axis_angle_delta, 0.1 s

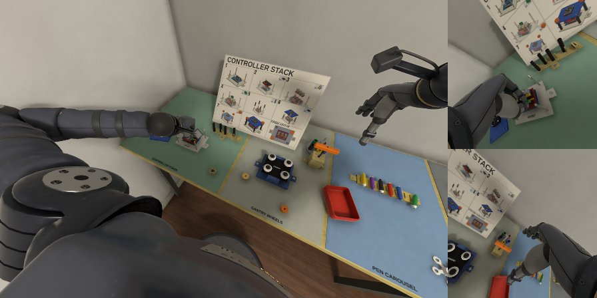R 524 -158 1093, 0 0 -100, 100 0 0, 96, tips 15 -12 123, 21 106 124, 4 106 125, -13 107 122, -28 104 102. L 431 353 879, 8 9 -99, -98 -19 -10, 0, tips 15 -39 124, 16 -55 125, 7 -44 71, -10 -40 62, -21 -39 56. Head 27 53. Camera 116 34 1361, 53 27 -80, 45 -89 0

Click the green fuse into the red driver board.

right position: 0.0 0.0 0.0
left position: 0.0 0.0 0.1; thumb: 0.1 -0.7 -0.2; index: 0.1 0.6 -0.2; middle: 0.0 0.0 -0.3; ring: 0.0 0.0 -0.3; little: 0.0 -0.1 -0.1
